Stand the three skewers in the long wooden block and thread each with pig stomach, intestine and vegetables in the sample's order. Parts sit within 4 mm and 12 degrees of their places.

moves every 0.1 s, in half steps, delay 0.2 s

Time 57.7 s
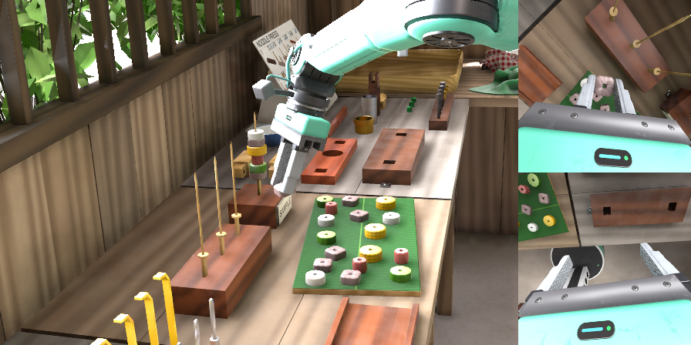C519 R575576668500600500517500599110e652543718 L502604542465593491468498595030e557523466

L455462461501538508500
L453462461499538509500
L454462463500536511500
L453462468498536512500
L455464471498536512500
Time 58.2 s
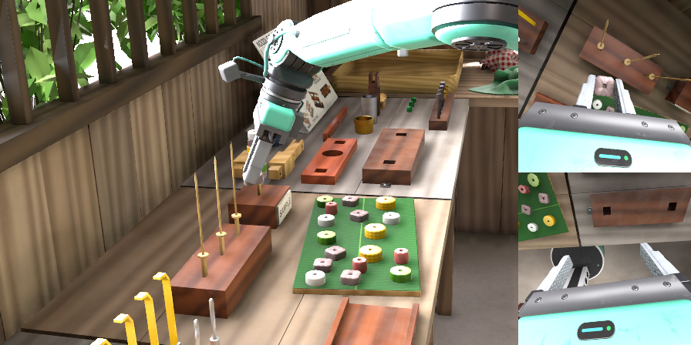C519 R575576668500600500517500599110e652543718 L489595532458591504502497600030e562523454

L458470479498532512500
L466476486498524510500e503504492
L478484494499516507500e499498503
L489490500500508504500
hold
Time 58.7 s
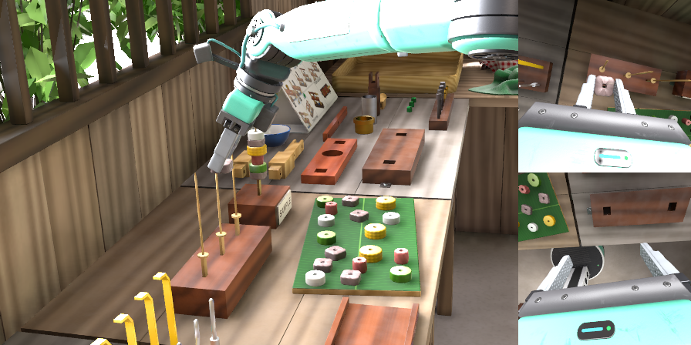C519 R575576668500600500517500599110e652543718 L479588528452587514527500596030e564524449

hold
L502498499
hold
L500498500500502500500
L494498501
